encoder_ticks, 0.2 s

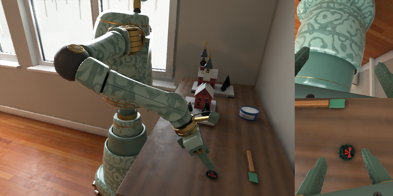R joints 101 112 -119 117 -122 39 3, 355 -533 912, 57 0 -82, 0 -100 0, 59. L joints -42 18 14 93 -136 78 -149, 45 292 626, -1 -58 -82, 100 0 -1, 110. Torso joints 340. Base. Camera 203 -1008 1323, -7 91 -41, 100 9 1
3193,3319,689,3375,663,2491,2083,59,1566,2247,2204,3105,506,2933,354,110,340,0,0,2048

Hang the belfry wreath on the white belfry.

3211,3321,672,3361,662,2491,2081,59,1566,2247,2204,3106,506,2933,354,110,340,0,0,2048
